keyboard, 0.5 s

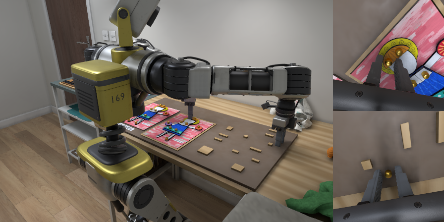R 443 531 876, 0 100 0, 66 0 75, 25. L 103 512 1116, 0 100 0, -19 0 -98, 22. Base. Camera 555, -1 40 92, 100 3 0

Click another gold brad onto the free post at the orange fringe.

R> x1 L> r14 s1 x3
